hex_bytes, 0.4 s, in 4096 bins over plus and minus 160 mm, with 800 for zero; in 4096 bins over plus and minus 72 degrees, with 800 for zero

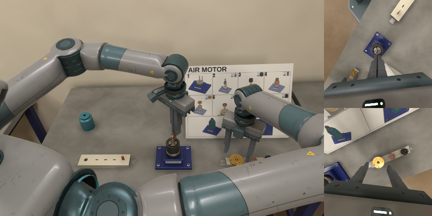R 232 744 598, 0 100 0, 82 0 -57, 70. L 14 661 647, 0 100 0, -67 0 74, 2. Base. Camera 1654, -4 65 76, 100 6 0

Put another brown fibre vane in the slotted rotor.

80080080080080080074D81E7FC844800800800FFF800800800
